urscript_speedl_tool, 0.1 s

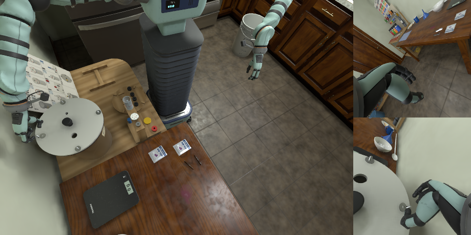R -492 615 215, 0 100 0, -13 0 -99, 20, tips 13 17 90, 14 61 91, 5 36 62. L 443 646 589, 0 100 0, -12 0 99, 32, tips 13 -17 104, 17 -61 105, 3 -62 105. Base. Camera 868, 7 90 44, 100 -7 0

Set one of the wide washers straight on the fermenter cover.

speedl(in_tool([-0.006, 0.006, 0.036, 0.01, 0.00, -0.22]), a=5) # right
rq_move(207) # right
set_thumb([0.000, 0.000, 0.000]) # right
set_index([0.000, 0.000, 0.000]) # right
set_middle([0.000, 0.000, 0.000]) # right
speedl(in_tool([0.000, 0.000, 0.000, 0.00, 0.00, 0.00]), a=5) # left
rq_move(151) # left
set_thumb([0.000, 0.000, 0.000]) # left
set_index([0.000, 0.000, 0.000]) # left
set_middle([0.000, 0.000, 0.000]) # left
set_base([0.000, 0.000, 0.00])
